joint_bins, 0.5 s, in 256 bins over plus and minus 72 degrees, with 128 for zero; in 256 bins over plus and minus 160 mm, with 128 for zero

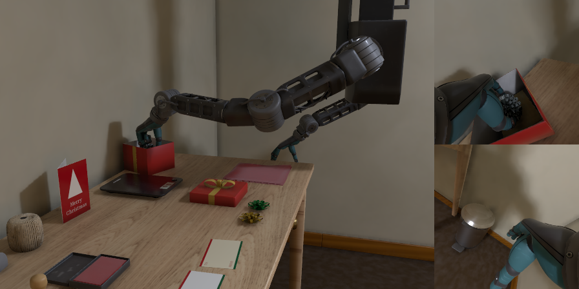R joints -36 55 -5 112 17 -33 40, 353 -395 624, 0 0 -100, 100 0 0, 96, tips 15 -12 123, 21 106 124, 4 106 125, -13 107 122. L joints 56 28 -43 57 51 -58 -2, 742 269 827, 0 -1 -100, -96 28 -1, 29, tips 16 -20 124, 15 -84 126, 6 -45 63, -10 -43 56. Torso joints 363. Base. Camera 56 1632 1222, 29 -92 -24, -95 -30 -1

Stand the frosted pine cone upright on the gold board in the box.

128 128 128 128 128 128 128 255 128 128 128 128 128 128 128 128 128 128 128 128 128 127 128 125 128 129 127 37 128 133 129 127 124 129 128 128 128 128 128 128 128 128 128 128
